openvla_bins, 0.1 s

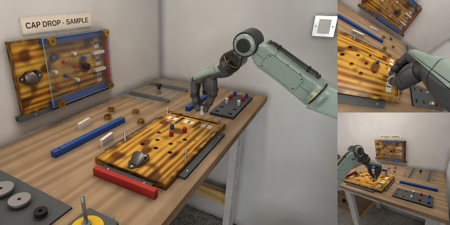R 116 -19 957, -4 92 39, -70 -30 64, 3, tips 19 45 148, 31 68 150, 8 66 149, -14 52 67. Base. Camera 455, 0 -92 -39

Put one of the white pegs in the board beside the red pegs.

117 135 116 128 128 129 0 128 128 128 128 128 128 128 128 128 128 128 128 128 128 128
